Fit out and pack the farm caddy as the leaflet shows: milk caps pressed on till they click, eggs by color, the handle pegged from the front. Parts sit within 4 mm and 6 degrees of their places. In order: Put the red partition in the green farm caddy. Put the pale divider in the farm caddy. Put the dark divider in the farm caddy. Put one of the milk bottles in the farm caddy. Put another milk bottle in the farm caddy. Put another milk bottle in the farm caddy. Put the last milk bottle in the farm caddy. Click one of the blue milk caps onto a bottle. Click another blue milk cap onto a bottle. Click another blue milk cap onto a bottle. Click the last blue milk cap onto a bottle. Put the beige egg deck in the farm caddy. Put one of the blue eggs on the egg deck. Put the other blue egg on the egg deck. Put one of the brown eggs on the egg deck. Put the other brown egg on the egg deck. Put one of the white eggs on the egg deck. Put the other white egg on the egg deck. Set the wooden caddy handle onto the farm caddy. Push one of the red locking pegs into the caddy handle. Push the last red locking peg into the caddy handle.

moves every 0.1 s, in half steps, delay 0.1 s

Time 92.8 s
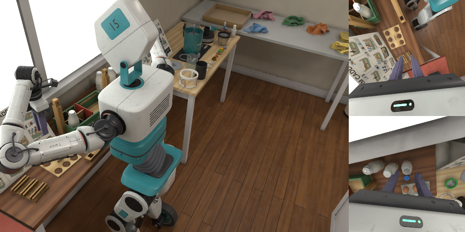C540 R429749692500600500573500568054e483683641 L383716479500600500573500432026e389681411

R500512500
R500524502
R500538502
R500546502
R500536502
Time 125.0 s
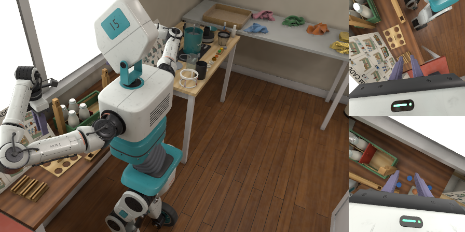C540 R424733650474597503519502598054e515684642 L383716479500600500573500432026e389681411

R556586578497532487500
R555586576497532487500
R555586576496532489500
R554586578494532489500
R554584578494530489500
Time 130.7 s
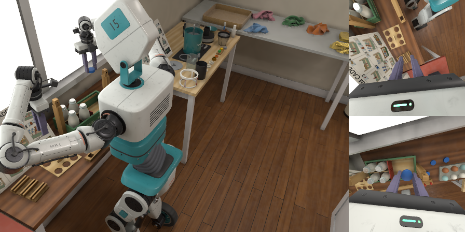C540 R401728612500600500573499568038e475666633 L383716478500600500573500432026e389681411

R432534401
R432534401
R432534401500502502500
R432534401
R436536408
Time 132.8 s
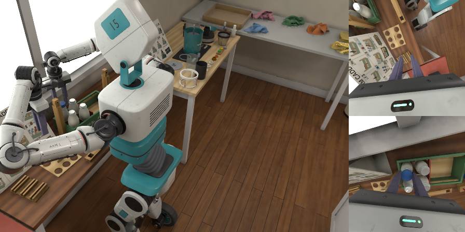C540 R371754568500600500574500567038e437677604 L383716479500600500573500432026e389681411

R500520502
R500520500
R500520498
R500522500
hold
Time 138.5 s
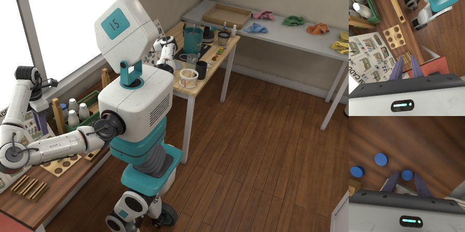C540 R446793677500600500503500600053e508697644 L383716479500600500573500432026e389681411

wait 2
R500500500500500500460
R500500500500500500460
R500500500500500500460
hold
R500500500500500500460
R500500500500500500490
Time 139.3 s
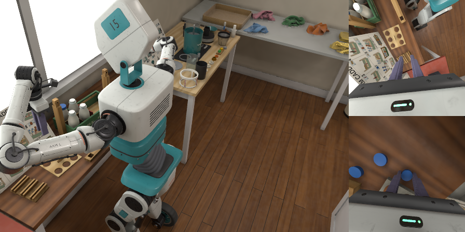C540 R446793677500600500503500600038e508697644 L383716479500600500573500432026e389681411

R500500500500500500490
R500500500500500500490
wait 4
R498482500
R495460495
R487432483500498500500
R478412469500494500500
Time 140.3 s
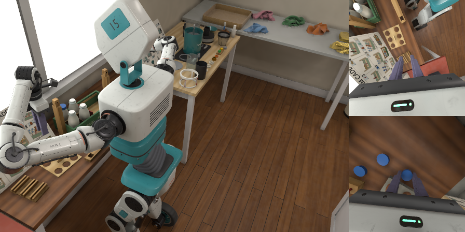C540 R446787676500600500503500600038e509696644 L383716479500600500573500432026e389681411

R469400454500492498500
R463398445498492498500
R460398442498492500500e480466500
R458400439498490500500
R458398439498490500500
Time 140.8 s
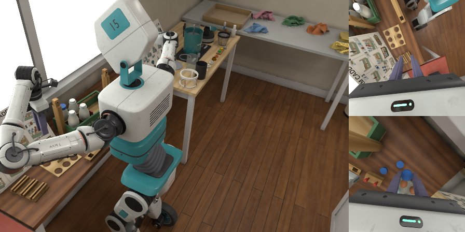C540 R436759662499600501495499600038e510690644 L383717479500600500573500432026e389681411

R458400439498492500500
R456400439500492498500
R456402439500490498500
R452416432498488500500e450454487
R447434425498488500500e442456483
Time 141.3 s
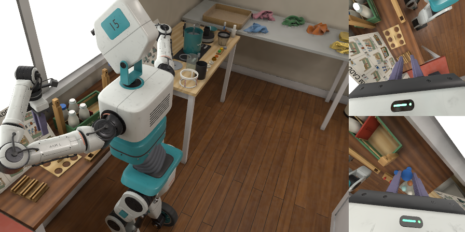C540 R423729643500600500485500599038e496676641 L383716479500600500573500432026e389681411

R439462415500486500500e437464480
R433488405500486500500e431474478
R432508401500486500500e428482476
R432524401498484502500e426490473
R431534403498484502500
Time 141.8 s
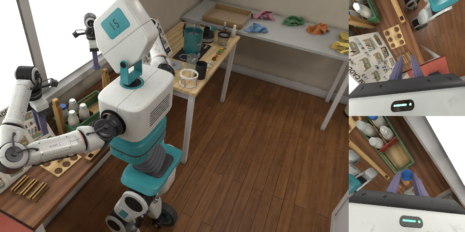C540 R405727617501600501471500596038e476669635 L383717478500600500573500432026e389681411

R431540405500484502500
R431544405500484502500
R433546407500486502500
R438546412500488502500
R447544425500488502500e439514454
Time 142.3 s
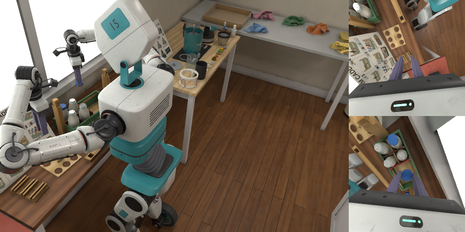C540 R386739591501600501458500591038e454672622 L383716479500600500573500432026e389681411

R462538449498490502500e460512467
R478528470
R492514488
R498504500500500502500
R500500502
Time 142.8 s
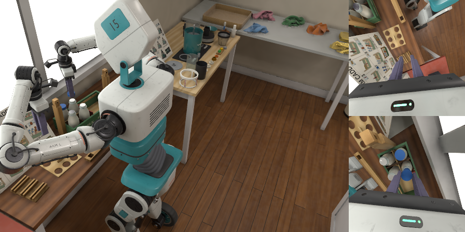C540 R381745583500600500454500589038e447674617 L383716479500600500573500432026e389681411

hold
R500500500
R500510500
R500522500
R498528500
R498530500502500500500
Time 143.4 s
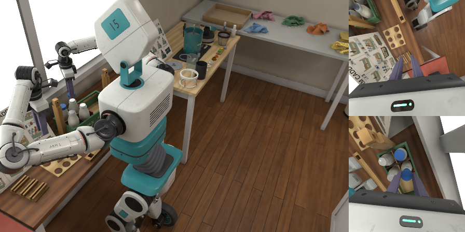C540 R380748583500600500454500589038e447676617 L383716479500600500573500432026e389681411

R500528500
R502524500
R500522500
R500520500
R500520500
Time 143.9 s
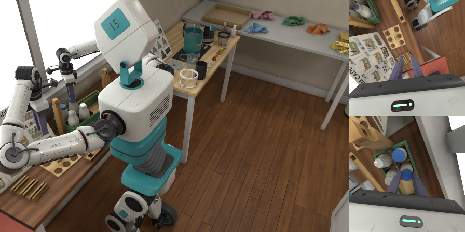C540 R380755583500600501454499589038e446679618 L383716479500600500573500432026e389681411

R500520500
R500520502
hold
R500512502
R500502502
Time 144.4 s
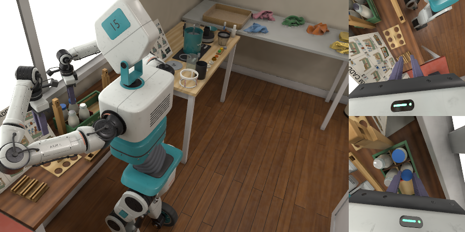C540 R380756582500600500454500589038e446680618 L384716478500600500573500432026e389681411

R500500502
hold
hold
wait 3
R500500502500500500516
hold
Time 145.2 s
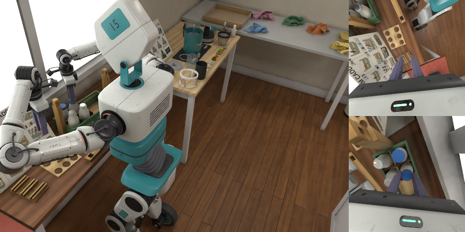C540 R380756583500600500454500589038e446680618 L383716478500600500573500432026e389681411

hold
hold
hold
hold
R500490500
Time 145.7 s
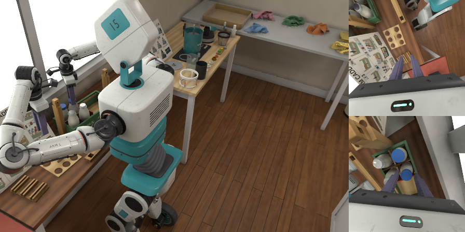C540 R380756583500600500454500589054e446680618 L383716479500600500573500432026e389681411

R502472500
R508450510
R523434528
R540434552
R556442572
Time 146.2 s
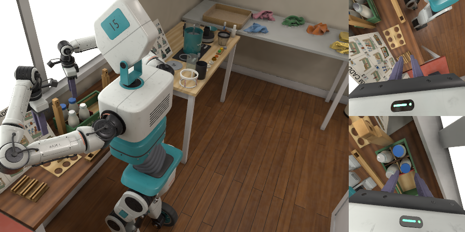C540 R385743589499600500454500589054e453674622 L383717478500600500573500432026e389681411

R567448587e579478550
R572452592
R573454594
R571456594
R571462596
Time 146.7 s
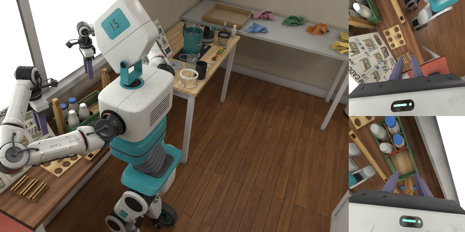C540 R405729614499600500454500589054e477671635 L383717479500600500573500432026e389681411

R573470596
R571490594502498498500e575512521
R567516587
R556550572
R543582557
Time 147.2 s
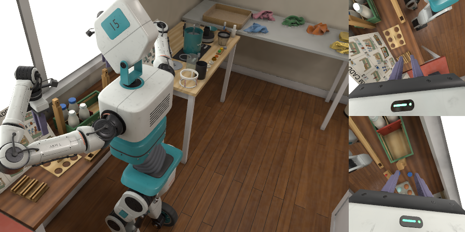C540 R422728636499600500453499588054e494675641 L383716478500600500573500432026e389681411

R533604546
R528614539
R527618537e525536506
R527618535e524530503
R526614532
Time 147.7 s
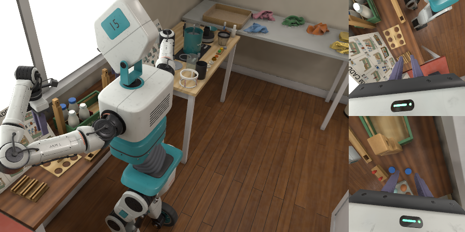C540 R431762649500600500453500588054e506688644 L383716479500600500573500432026e389681411

R524608532
R519590527
R511564515
R505536507
R502514502
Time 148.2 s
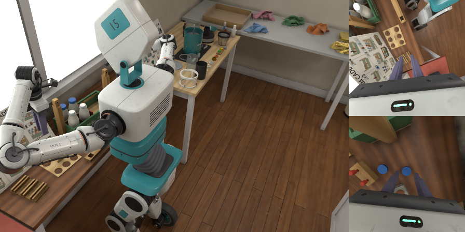C540 R436783655500600500453500588054e507694644 L383716479500600500573500432026e389681411

hold
hold
R498510498
R499524496498500500500
R501536496
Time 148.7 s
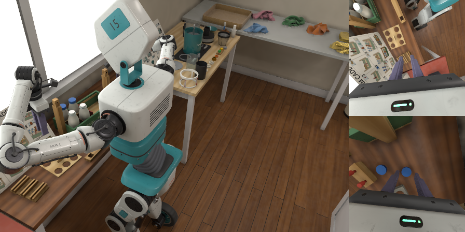C540 R435786655500600500453500588054e506696644 L383716479500600500573500432026e389681411

R500540498
R500532500
R500518500
hold
R500502500
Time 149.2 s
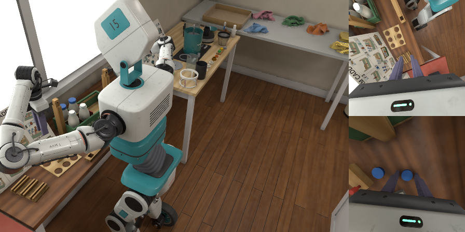C540 R436793654500600500453500588054e504697645 L383716479500600500573500432026e389681411

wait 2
R500500500500500500460
R500500500500500500460
R500500500500500500460
hold
R500500500500500500460
R500500500500500500490
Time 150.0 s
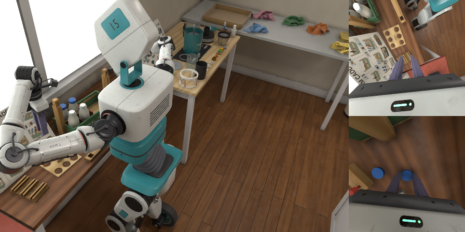C540 R436793654500600500453500588038e504698645 L383716479500600500573500432026e389681411

R500500500500500500490
R500500500500500500490
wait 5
R498480500
R497456495
R493428486e511476498
R489406477e509468498
R483390466500498498500
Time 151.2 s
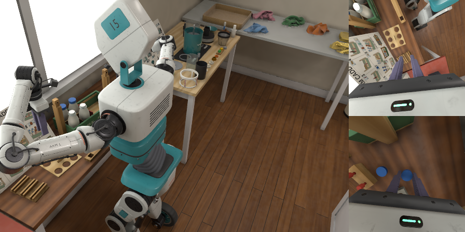C540 R435784653499600500453500588038e506695644 L383716479500600500573500432026e389681411

R479386458498496498500
R477384456498496498500
R477384454
R476386454500496500500
R476388454e467450491
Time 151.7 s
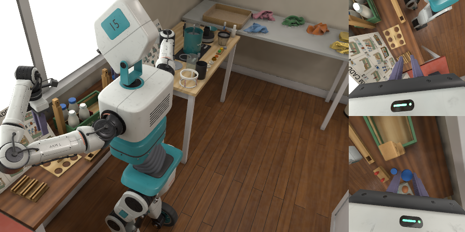C540 R428749641500600500451500587038e503684643 L383716479500600500573500432026e389681411

R474394449498496500500
R470406442498496498500
R461438426500494498500
R451468409500492500500
R447498398500492500500
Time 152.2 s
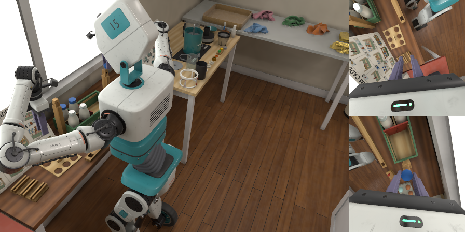C540 R419725623500600500446500584038e489672639 L383716479500600500573500432026e389681411

R444518391498492502500e428478474
R442530391498492502500
R442532391498492502500
R444534391500492502500
R444534393500492502500
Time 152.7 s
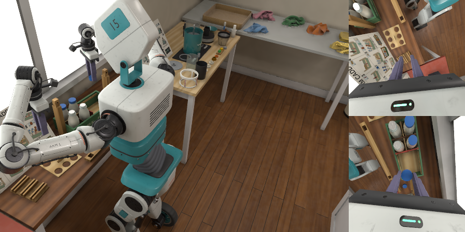C540 R406730596501600500441500580038e471668632 L383716479500600500573500432026e389681411

R442536393498492502500e417500442
R442536393498492502500e420502435
R446536400500492502500
R454536414499492504500
R468532442
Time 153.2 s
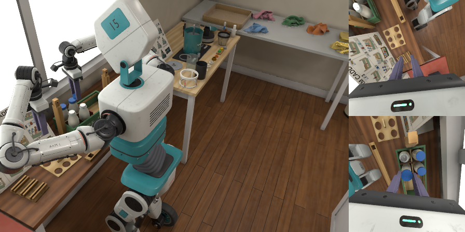C540 R389741564501600501434500575038e444670611 L383717478500600500573500432026e389681411

R480526469498498502500
R490514488
hold
hold
R500500502
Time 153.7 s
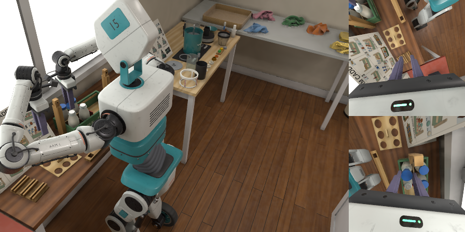C540 R386745558500600499433501574038e441672608 L383716479500600500573500432026e389681411

R500502500
R502512500502500500500
R502522500
R502528498
R500530498
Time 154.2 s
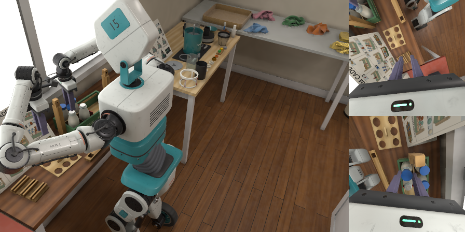C540 R386749558500600500433500574038e441674608 L383716479500600500573500432026e389681411

R500528500
R500524500
R500522500
R500520502
R500520500
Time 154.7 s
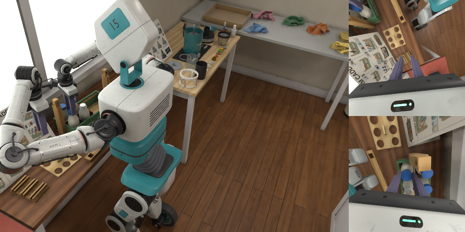C540 R386756558500600500433500574038e440677609 L383716479500600500573500432026e389681411

R500520500
R502522500
hold
R502512502
R502502502
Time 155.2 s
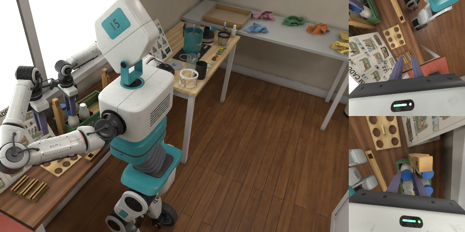C540 R386757558499600500433499574038e440677609 L384716478500600500573500432026e389681411

R500500500
hold
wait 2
R502500500500500498515
hold
hold
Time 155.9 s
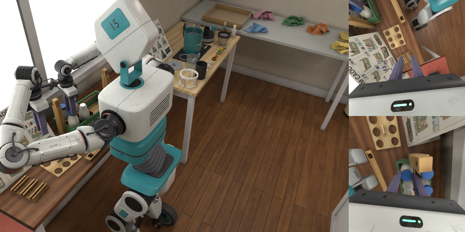C540 R386757558500600500433500574038e440677609 L383716479500600500573500432026e389681411

R500500500
hold
hold
R500498500
R500484500500500502500
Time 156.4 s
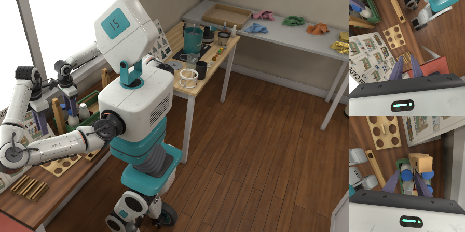C540 R386756558500600500433500574053e440677609 L383716479500600500573500432026e389681411

R499468504
R505456513500506500500
R514454528502512500500
R528470549500522500500e539474535
R538490568500530500500
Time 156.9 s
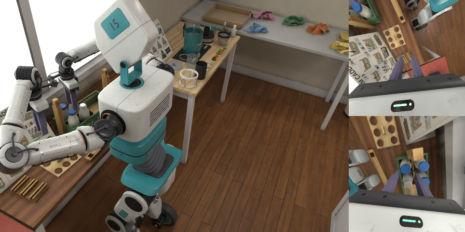C540 R389747564499600501440499580053e446671614 L383717478500600500573500432026e389681411

R544504579500534500500
R547512584500536498500
R547518584500538498500
R547524582500538500500
R546530580500534500500
